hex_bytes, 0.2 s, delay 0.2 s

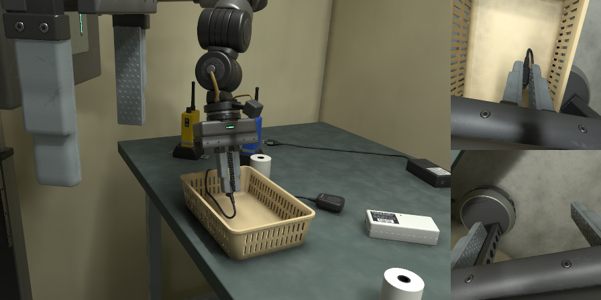R -77 78 255, 0 100 0, -9 0 -100, 110. L 22 306 686, 14 94 -31, -91 0 -42, 9. Base. Camera 387, 1 33 95, 100 -4 0

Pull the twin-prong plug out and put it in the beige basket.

8008008008008008000007DD7FF87B800800800FFF800800800
